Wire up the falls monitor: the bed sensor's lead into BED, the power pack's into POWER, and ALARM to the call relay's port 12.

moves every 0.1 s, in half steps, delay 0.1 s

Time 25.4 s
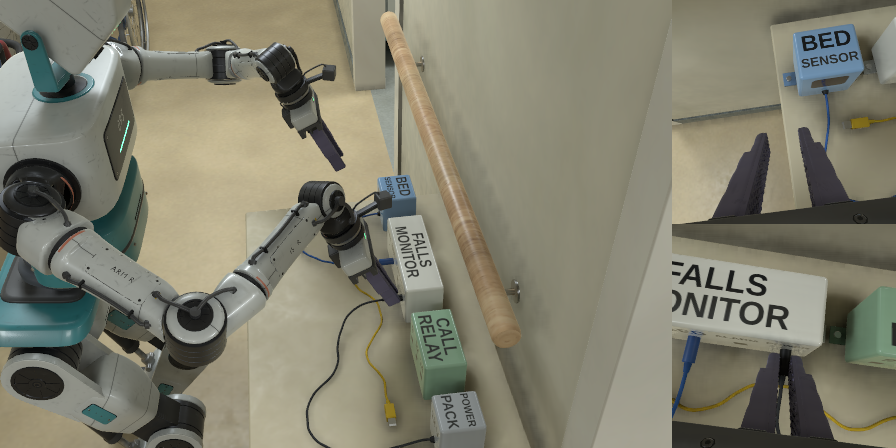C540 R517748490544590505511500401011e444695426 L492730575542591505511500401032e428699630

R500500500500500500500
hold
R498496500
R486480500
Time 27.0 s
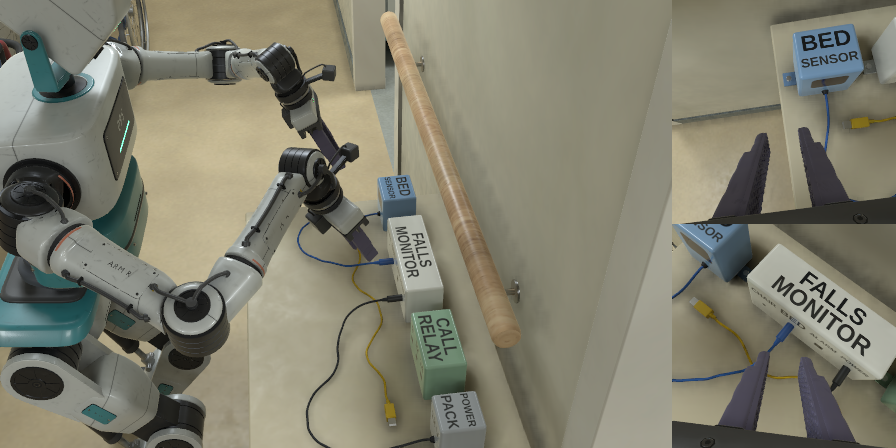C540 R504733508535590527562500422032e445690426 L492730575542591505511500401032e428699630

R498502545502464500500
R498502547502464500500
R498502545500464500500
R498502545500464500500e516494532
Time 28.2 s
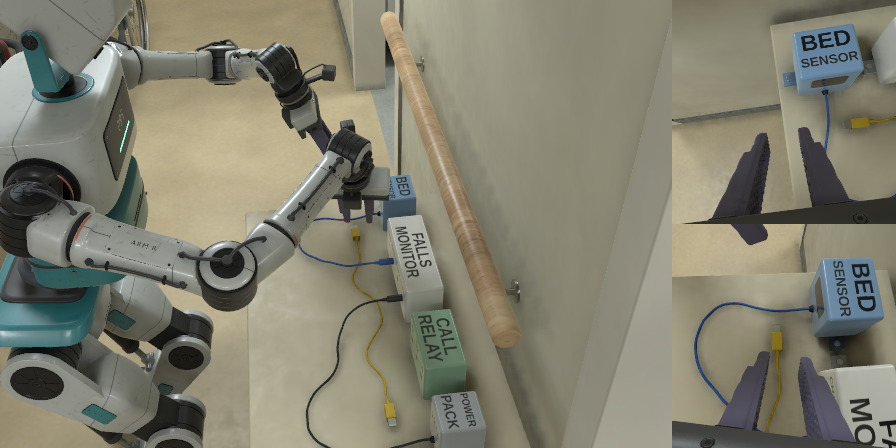C540 R501738536503590544600500494032e454691448 L492730574542591505511500401032e428699630

R496526515500480500500
R497516509500488498500
R499508504
R500504502500498500500
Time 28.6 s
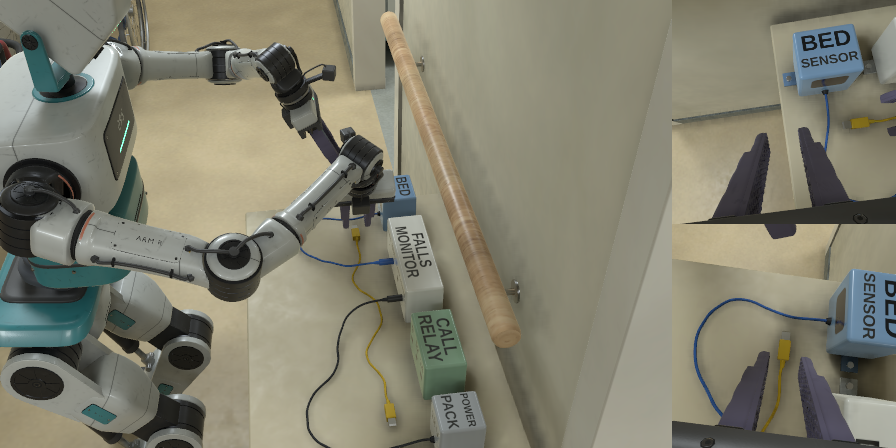C540 R500743540495590544599500510032e454692454 L492730574542591505511500401032e428699630

hold
hold
hold
R501524506
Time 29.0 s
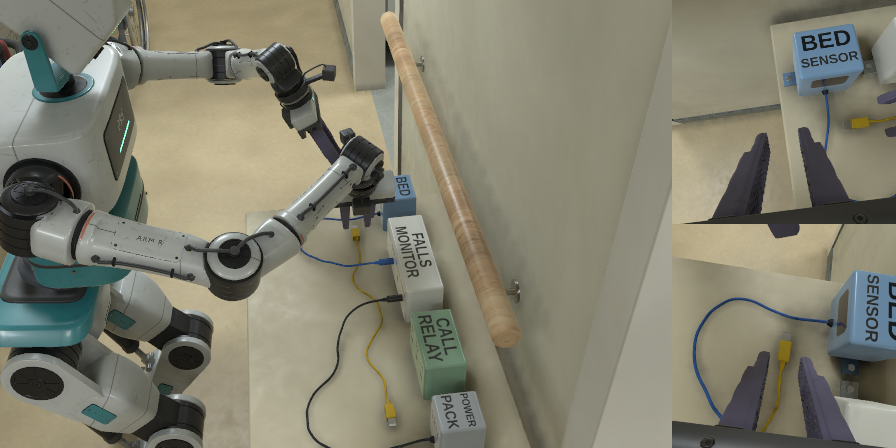C540 R500744540495590544599500512032e454693455 L492730574542591505511500401032e428699630

R501548516
R497554521
R497544521
R498532514
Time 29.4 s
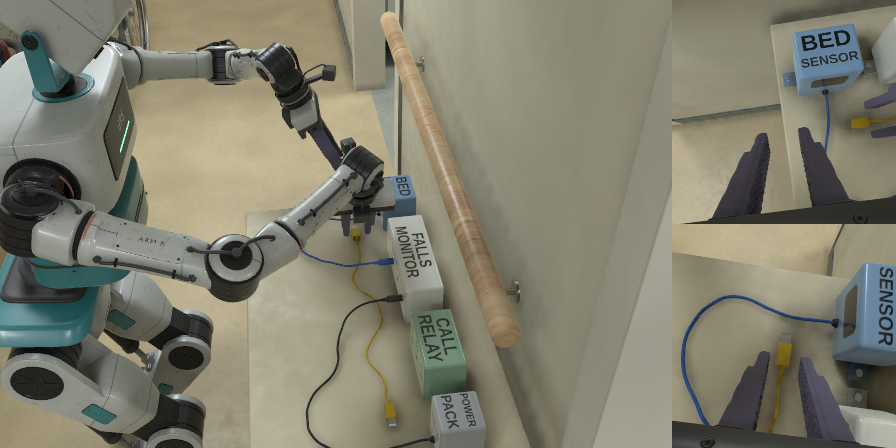C540 R500752543495590544599500511032e453696458 L492730575542591505511500401032e428699630

R499518508
hold
R500502500
hold
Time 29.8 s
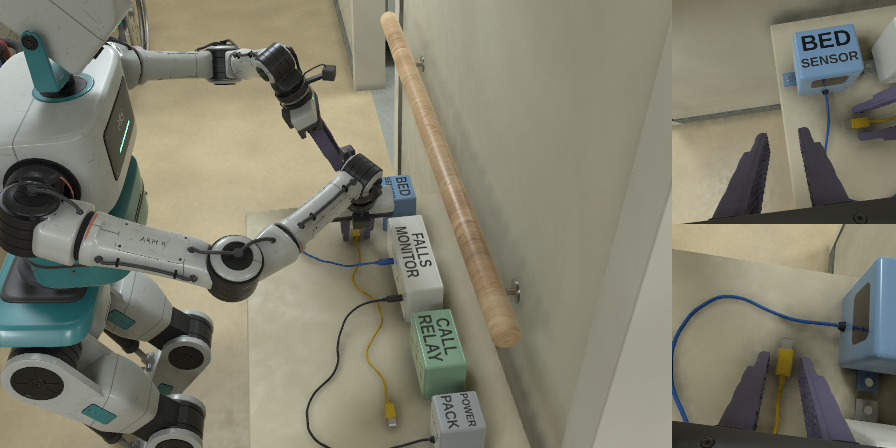C540 R500756545495590544599500511032e453698460 L492730574542591505511500401032e428699630

hold
R500500500500500500468
hold
hold
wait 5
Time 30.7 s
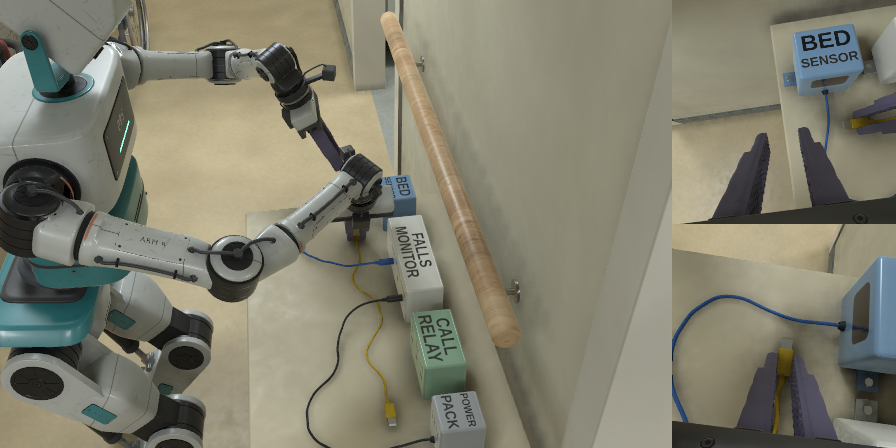C540 R500756545495590544599500511015e453698460 L492730574542591505511500401032e428699630

R500496500
R499478496500504500500
R499460492500512500500e504480475
R497456484500524500500
R496458478500532500500
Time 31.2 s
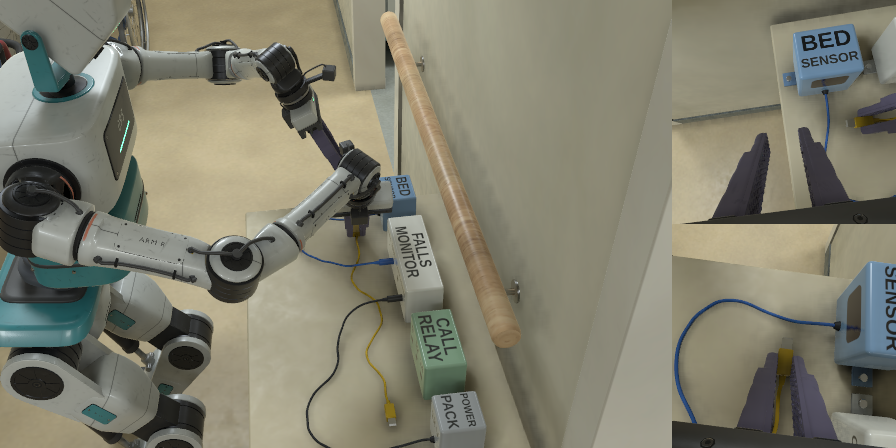C540 R500752544497590544600500507015e453696457 L492730574542591505511500401032e428699630

R496460476500536500500
R496462474500538500500
R497470470500538502500
R500478465500538502500
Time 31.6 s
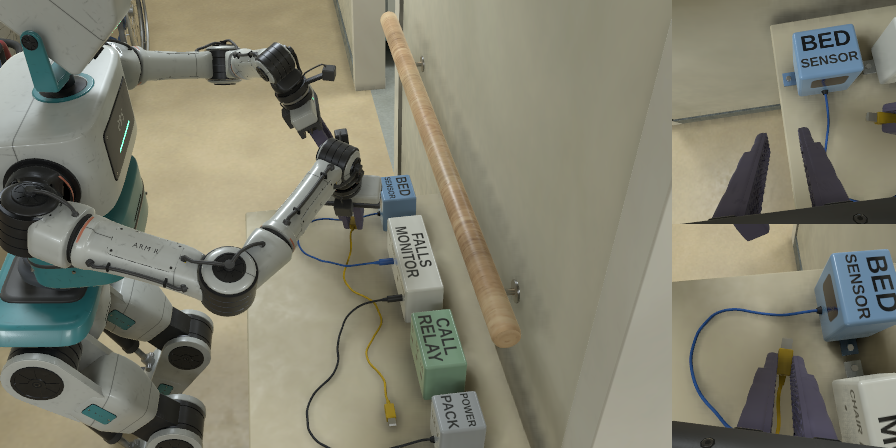C540 R499743539509590543598499480015e453694447 L492730574542591504511500401032e428699630

R503488459500538502500
R504496455500536500500
R506500450500536500500
R506500450498538502500
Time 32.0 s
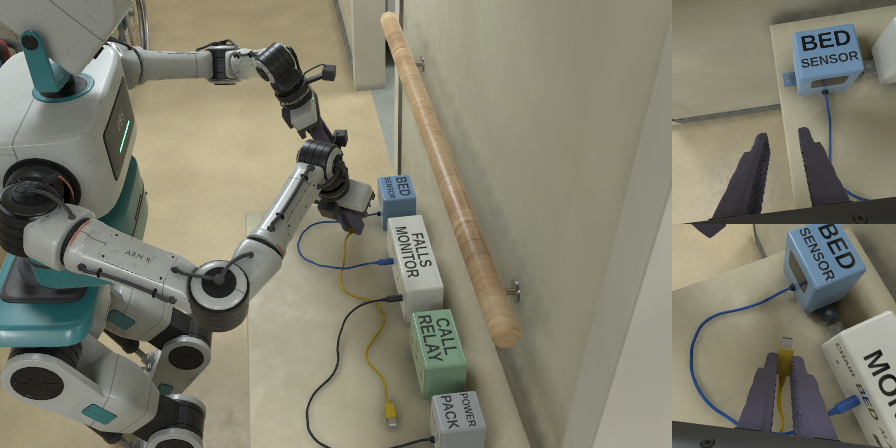C540 R500740530521589540589500454015e450693439 L492730574542591504511500401032e428699630

R506500450498538502500
R504502451500538500500e486496468
R503502449500538500500e487494470
R505500448500538500500
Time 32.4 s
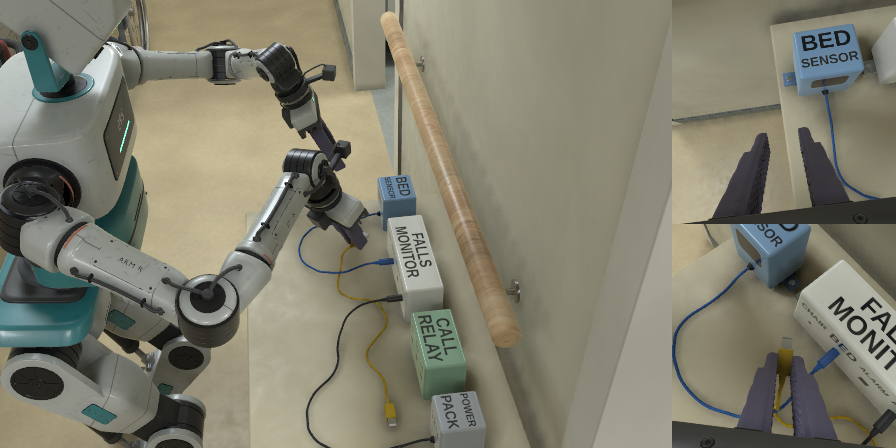C540 R501740519531590532572500430015e447693431 L492730575542591504511500401032e428699630

R506502450500538500500
R506502450500538500500
R506504454498536500500
R511508460498536500500
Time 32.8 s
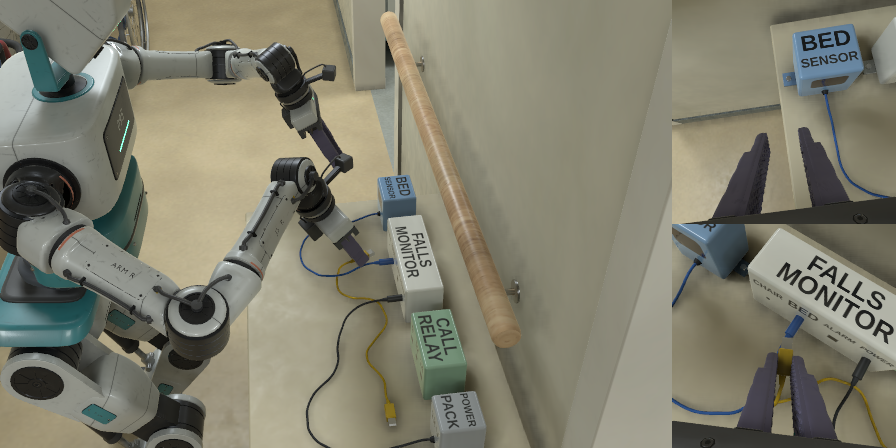C540 R502740508539589522549500413015e445693426 L492730574542591504511500401032e428699630

R522518472500538500500
R530524483500536500500
R527526493500530500500
R522520498500522500500
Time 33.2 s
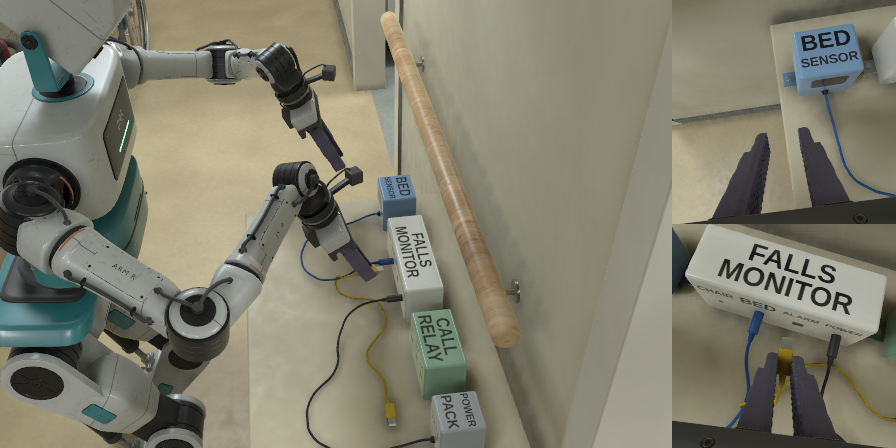C540 R507744502543590510523500403015e445695428 L492730574542591505511500401032e428699630

R514512502500512500500
R508506501500506500500
R504504499
hold
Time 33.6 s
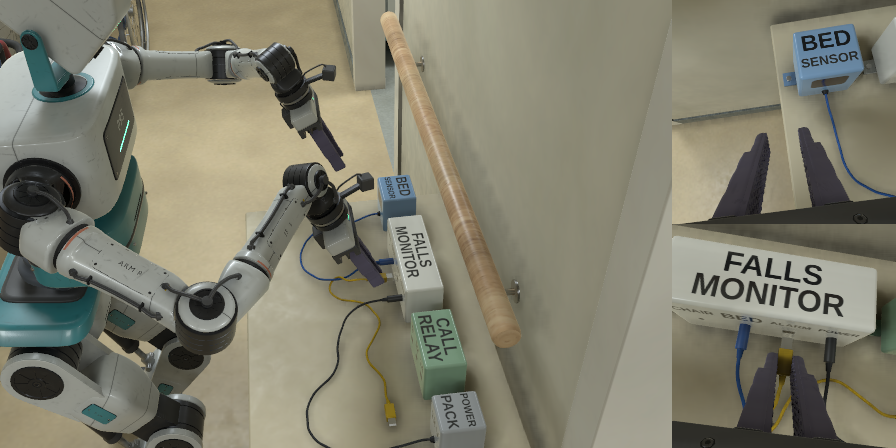C540 R510747502544590505511500401015e447696432 L492730575542591505511500401032e428699630

hold
hold
hold
R502500500500500498500
R506502501
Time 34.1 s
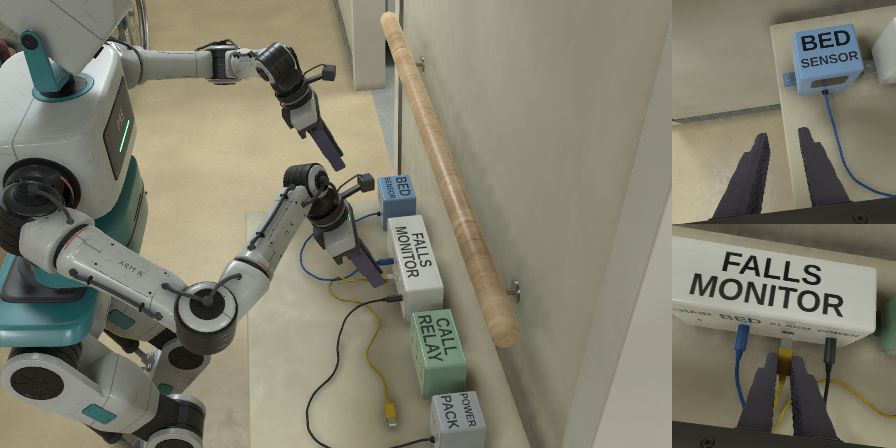C540 R510747502544590505511500401015e447696432 L492730574542591505511500401032e428699630

R508504501
R508504501
R509504503
R509504503
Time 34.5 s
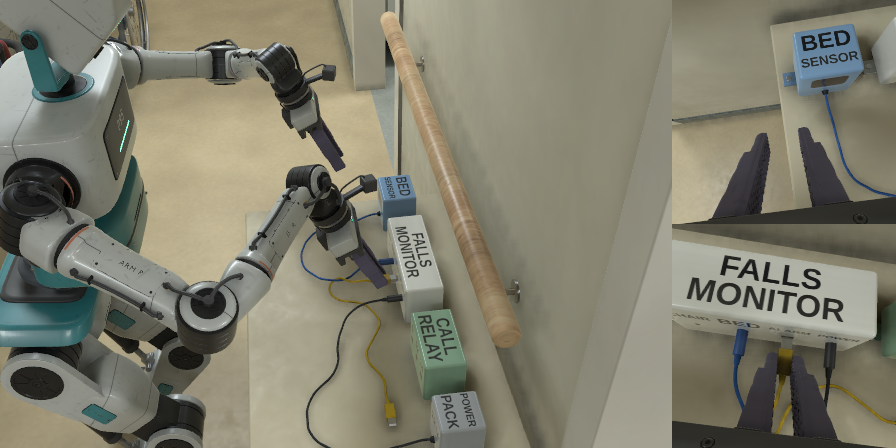C540 R512748502545589505511500401015e447697433 L492730574542591505511500401032e428699630

R510502500
R510500500
hold
R508500501
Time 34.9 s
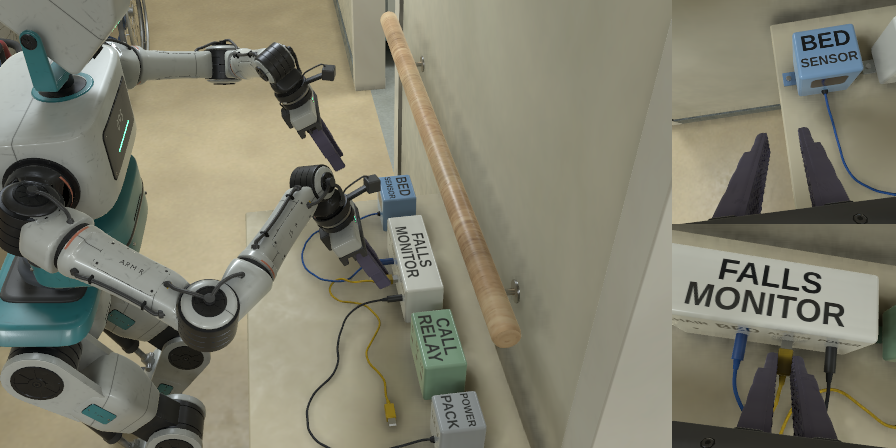C540 R513748502544590505511500401015e447697434 L492730574542591505511500401032e428699630

R508500501502500498500
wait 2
R510500500
R514498502
R518498501
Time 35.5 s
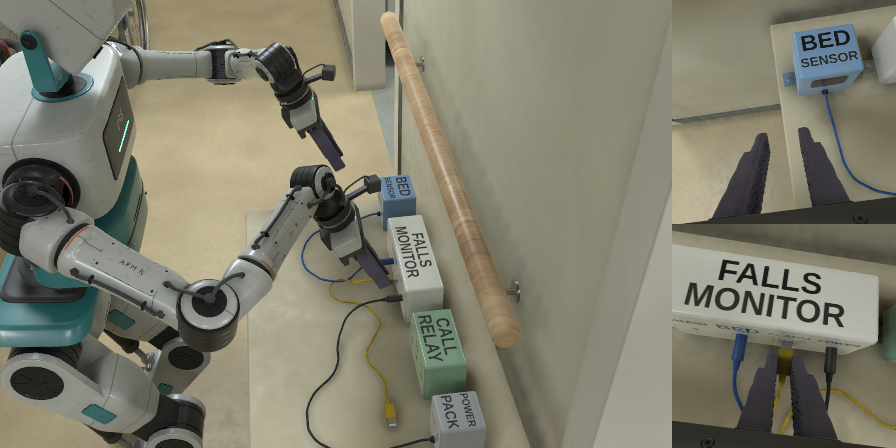C540 R513748502544590505511500401015e447697434 L492730574542591505511500401032e428699630

R516498501
R521498503
R523498502
R527498502
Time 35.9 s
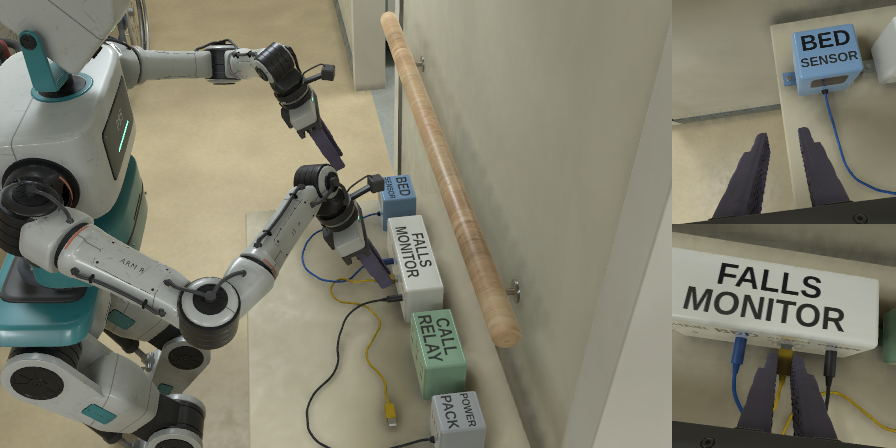C540 R514748502543590505511500401015e448696435 L492730574542591505511500401032e428699630

R529500503
R529500503
R525500502
R514500502e499494492
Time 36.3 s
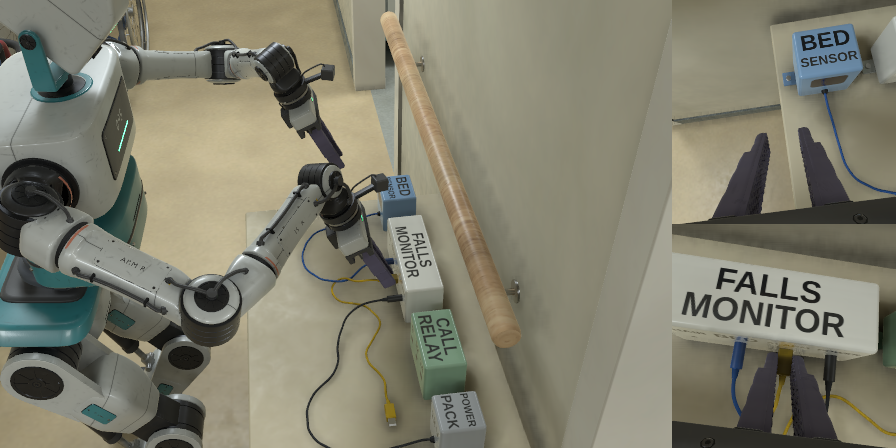C540 R515748502543590504511500401015e448696436 L492730574542591505511500401032e428699630

R508500501
R504500499
R502500500
R500500500
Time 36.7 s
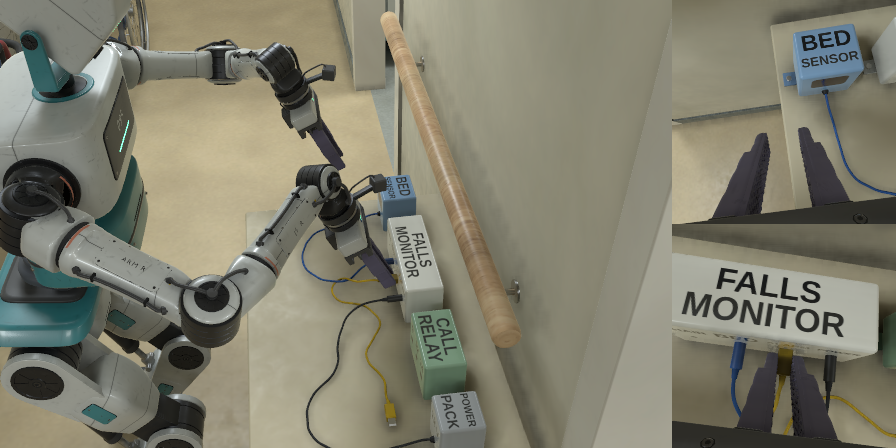C540 R515748502544590505511500401015e448695434 L492730575542591505511500401032e428699630

hold
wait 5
R498498498
hold
R496498499
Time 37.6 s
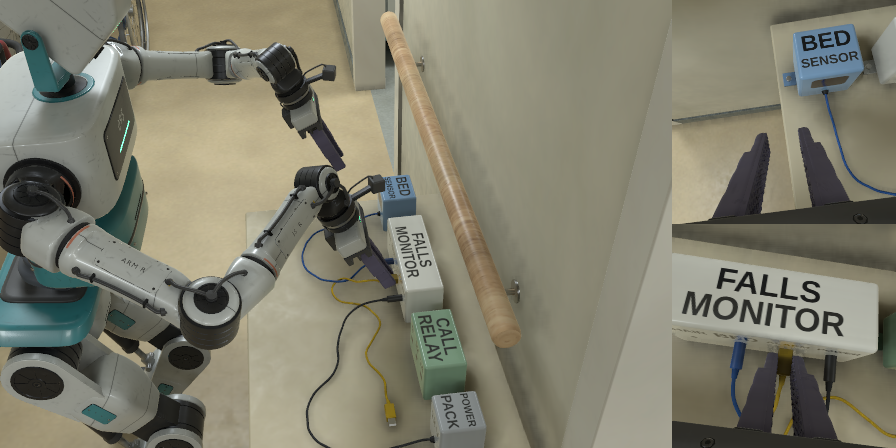C540 R515748502545589505511500401015e448696434 L493730575542591505511500401032e428699630

hold
hold
R496498499500500500517
hold
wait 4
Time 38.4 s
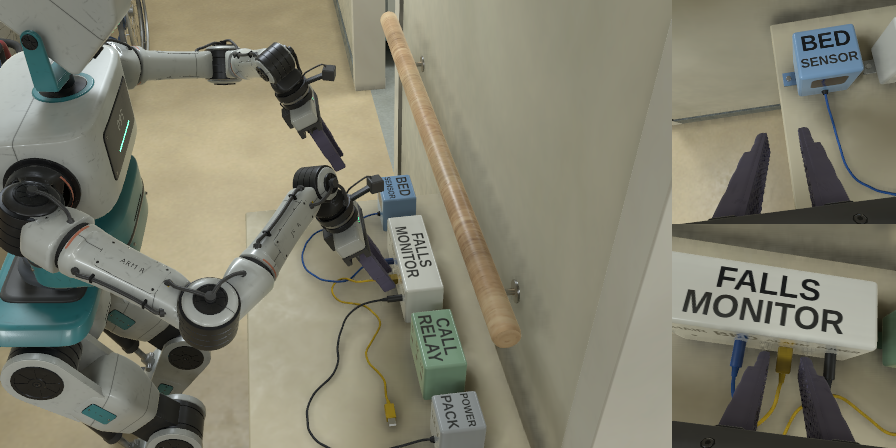C540 R515748502545589505511500401032e447696434 L492730574542591505511500401032e428699630

R494490499
R479470497
R468452489500506502500
R463446474501518504500
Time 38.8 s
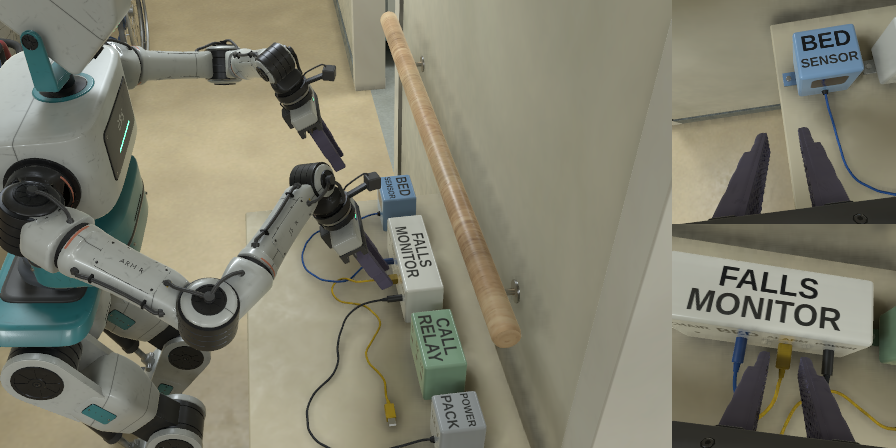C540 R513745502545589505511500401032e447695432 L492730574542591505511500401032e428699630

R471454460501528506500
R484470452503532508500
R491484449504534510500
R495488448502536510500
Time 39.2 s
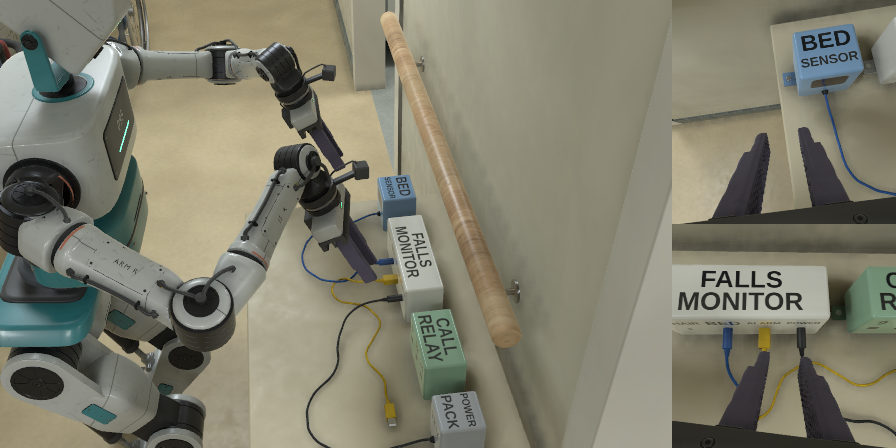C540 R507735494542591499493502400032e446691429 L492730574542591504511500401032e428699630

R499490449501538508500
R501494449501538506500
R505498446501536504500
R507500446501536504500e499492494
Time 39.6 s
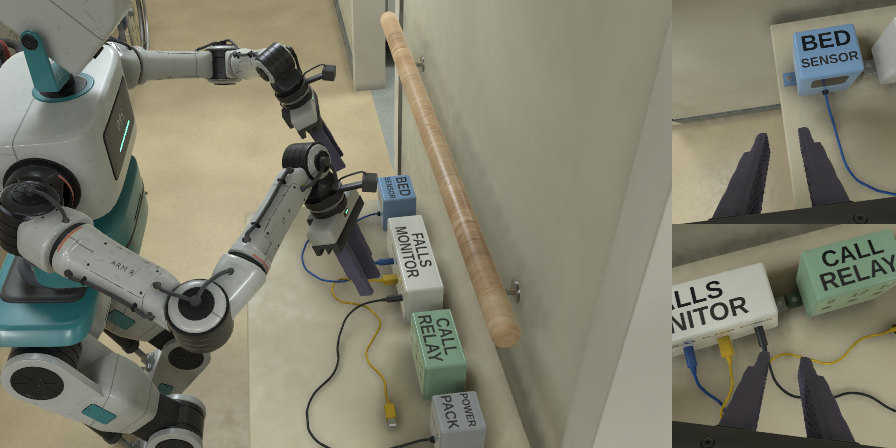C540 R506733483535593489465502406032e446690427 L492730575542591505511500401032e428699630

R507504446499536504500e499490494
R505502448499536504500
R505502448498536502500
R507502448498536500500e501486496
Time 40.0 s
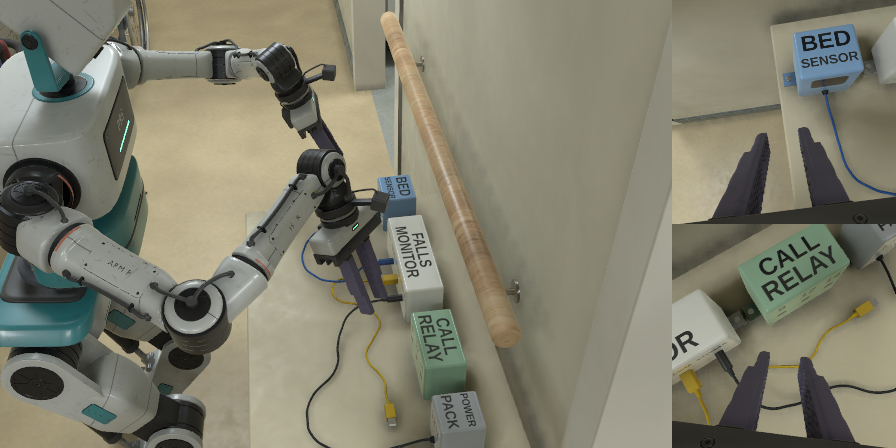C540 R508734471528594481441501419032e445689426 L492730574542591505511500401032e428699630

R507502448496538501500e498478490
R507500448496538501500
R507500446496536499500e499486494
R507502448496536499500e501478496
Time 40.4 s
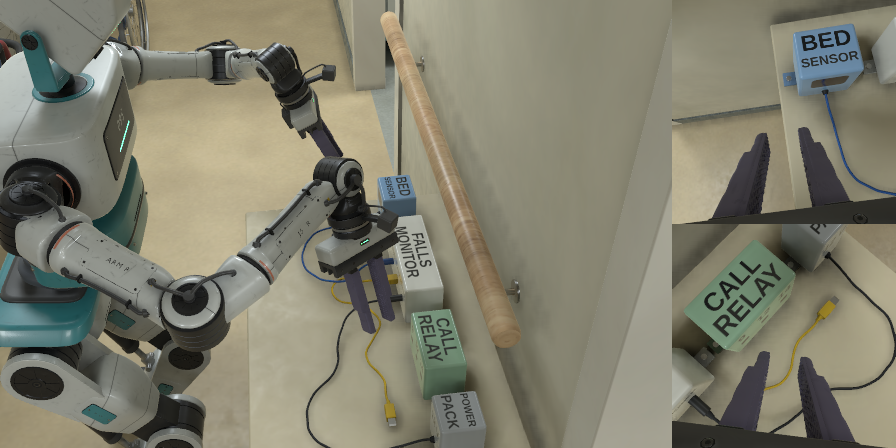C540 R509734460520594472421499439032e446686425 L492730575542591505511500401032e428699630

R507504448496536499500
R506510452495536497500
R504520453493536497500
R503530457491534497500
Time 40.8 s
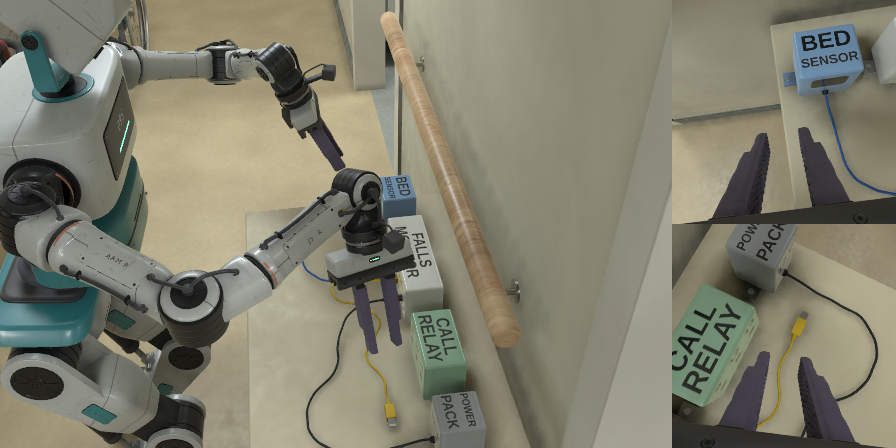C540 R511735448513592464407499463032e446684424 L492730574542591505511500401032e428699630

R502534465493530497500
R502532475495524497500
R499524484495516497500
R499516492498508498500
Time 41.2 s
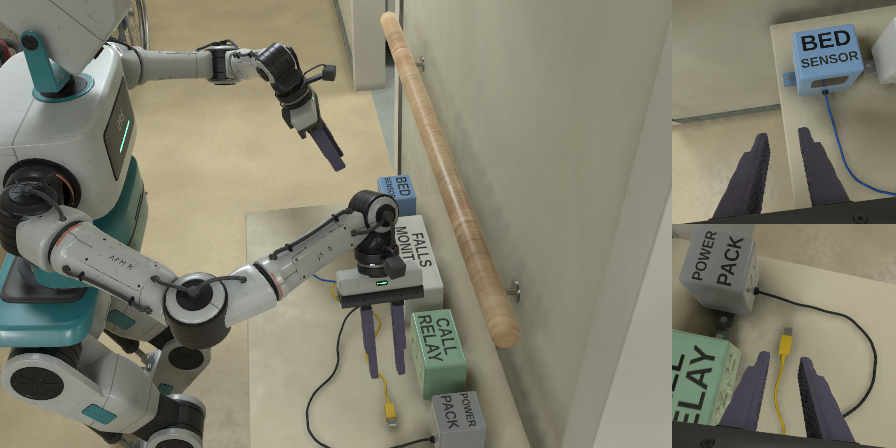C540 R512742441505591458401499486032e446687426 L492730574542591505511500401032e428699630

R501506496
R502502500500500500500
R500500500
hold
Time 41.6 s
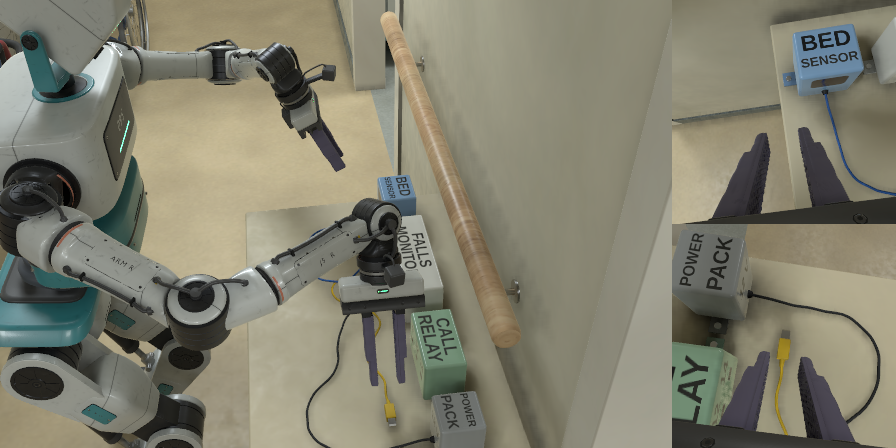C540 R512744439504590457401500489032e446688427 L492730574542591505511500401032e428699630

hold
R500524490
R503546479
R502554473
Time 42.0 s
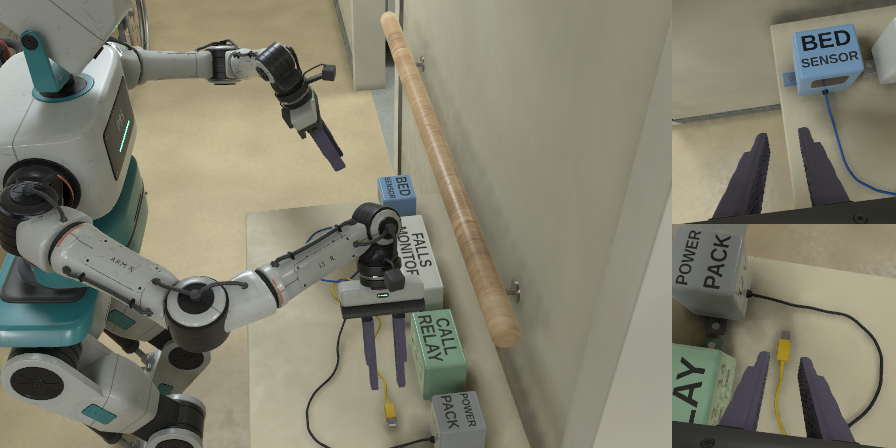C540 R512747438504590457401500489032e446688426 L492730575542591504511500401032e428699630

R502546477
R502532486e493506493
R501516492
R502506498
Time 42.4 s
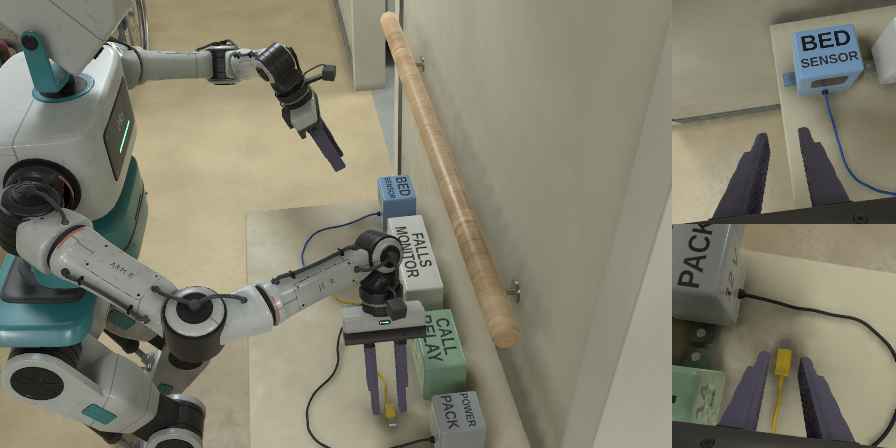C540 R512756434504590457401500489032e444692425 L492730574542591505511500401032e428699630

hold
R500500500500498500500
hold
hold
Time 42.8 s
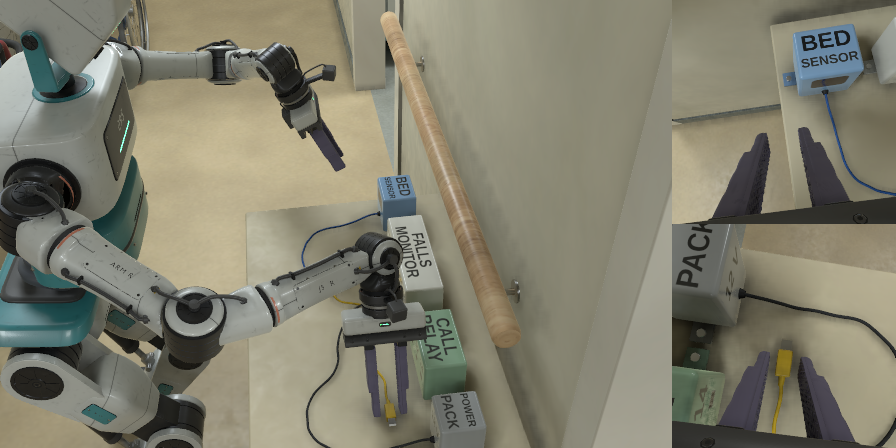C540 R512756434505590457401500488032e444692425 L492730575542591505511500401032e428699630

R500500500500500500468
hold
hold
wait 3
R500496500
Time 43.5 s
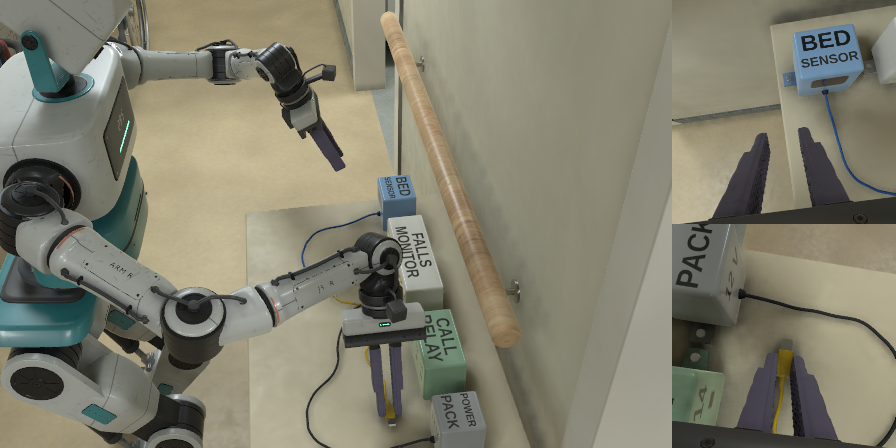C540 R512756433505590457401500488015e444692425 L492730574542591505511500401032e428699630

R500480502500494500500
R499464504500488500500
R497462507500478500500
R497470509500468500500
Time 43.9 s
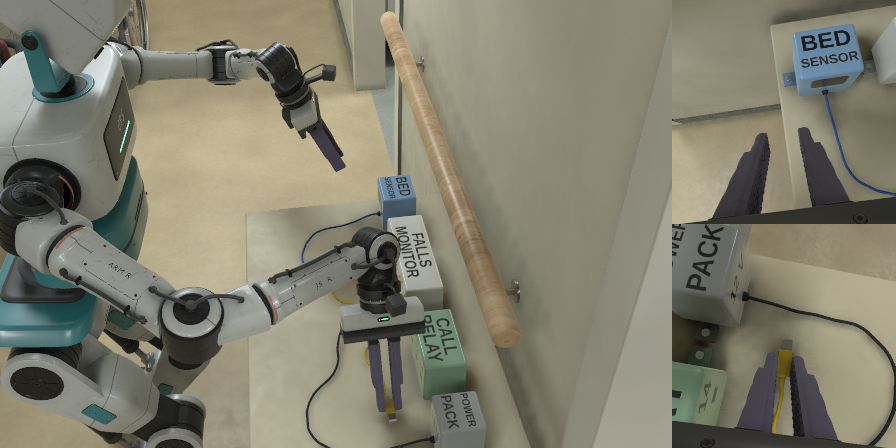C540 R512752434507590457401500484015e444690423 L492730574542591505511500401032e428699630

R495476509500464500500
R496476511500464500500
R496474511500464500500
R496474513500462502500
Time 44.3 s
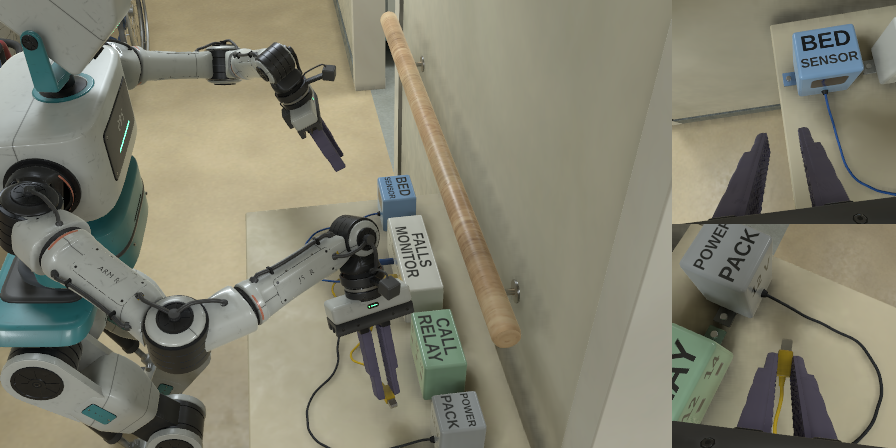C540 R511746436518590460409500459015e440688417 L492730574542591504511500401032e428699630

R496476513500462502500e481484475
R494480515500464500500e479482473
R495486519500464500500
R494492523500464502500
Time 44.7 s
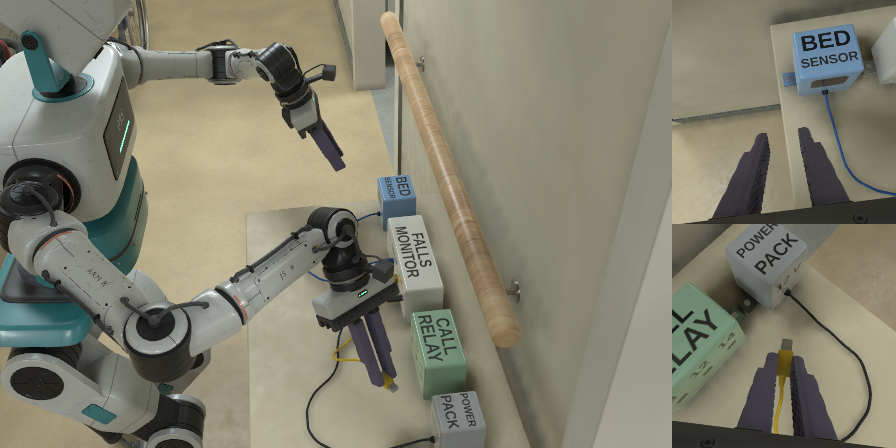C540 R510741439529590466424500435015e435685411 L492730574542591504511500401032e428699630

R495496529502464502500
R495500531502462500500
R495500531500462500500
R495500529500464500500
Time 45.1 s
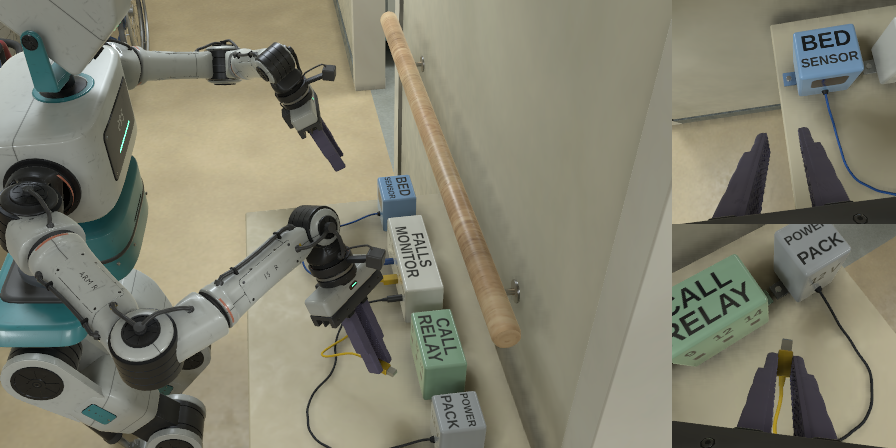C540 R509740445536590476445500416015e432684407 L492730575542591505511500401032e428699630

R499504529500464500500
R502508524500462500500
R511512518500462500500
R518516513502464500500
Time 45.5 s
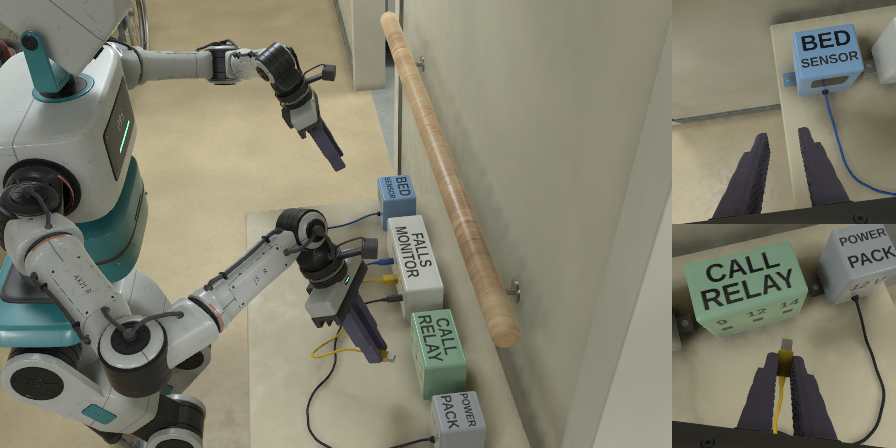C540 R509741451542590487471500404015e429685405 L492730575542591505511500401032e428699630

R522518508502464500500
R521520506500464500500
R519516505500470500500e498500498
R515512504500478498500e500498500
